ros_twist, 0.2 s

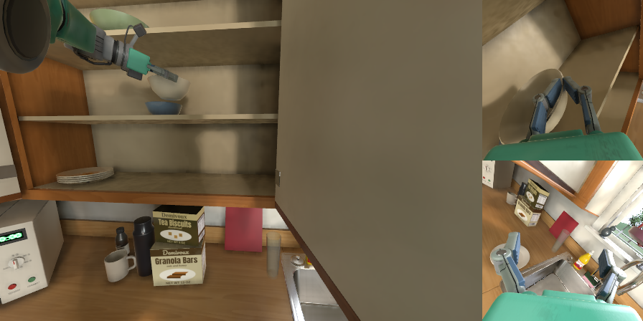R 481 -123 328, 52 85 -7, 82 -47 31, 116. L 586 481 809, 90 -39 -20, -44 -83 -34, 4. Base. Camera 129 37 625, 91 39 -17, 39 -92 0

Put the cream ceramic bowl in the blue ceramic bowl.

right_twist: {linear: {x: 0.000, y: 0.000, z: 0.000}, angular: {x: 0.00, y: 0.00, z: 0.00}}
right_gripper: {position: 0.116}
left_twist: {linear: {x: 0.121, y: 0.115, z: 0.019}, angular: {x: -0.01, y: -0.04, z: 0.61}}
left_gripper: {position: 0.000}
cmd_vel: {linear: {x: 0.000, y: 0.000}, angular: {z: 0.00}}
